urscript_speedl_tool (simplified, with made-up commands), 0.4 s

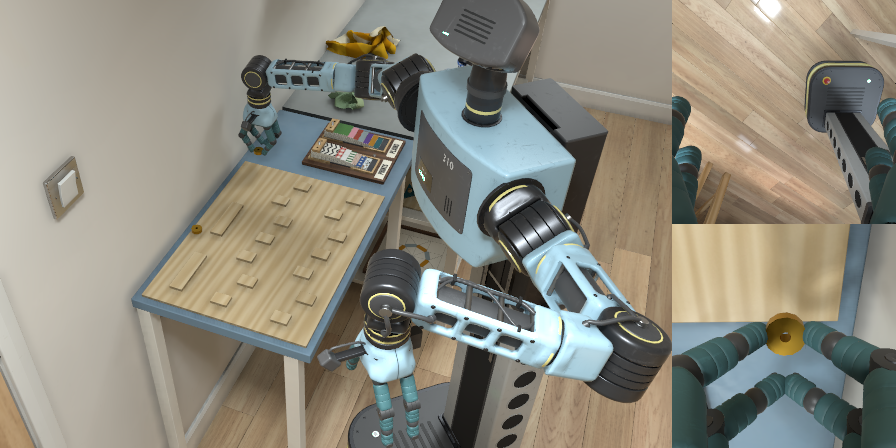R -177 1216 1652, -1 100 0, -93 -1 36, 18, tips 18 -16 131, 19 18 131, -19 6 127, -19 -5 127. L 77 892 633, 0 100 0, -35 0 94, 112, tips 19 66 131, 19 -66 131, -19 -66 131, -19 66 131. Base. Camera 1288, 1 67 74, 100 -2 0

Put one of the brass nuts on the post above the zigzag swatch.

right: speedl(in_tool([-0.041, -0.088, -0.010, 0.01, 0.02, -1.87]), a=5)
right: rq_move(248)
right: set_thumb([0.000, 0.000, 0.000])
right: set_index([0.000, 0.000, 0.000])
right: set_middle([0.000, 0.000, 0.000])
right: set_ring([0.000, 0.000, 0.000])
left: speedl(in_tool([0.000, 0.000, 0.000, 0.00, 0.00, 0.00]), a=5)
left: rq_move(0)
left: set_thumb([0.000, 0.000, 0.000])
left: set_index([0.000, 0.000, 0.000])
left: set_middle([0.000, 0.000, 0.000])
left: set_ring([0.000, 0.000, 0.000])
set_base([0.000, 0.000, 0.000])
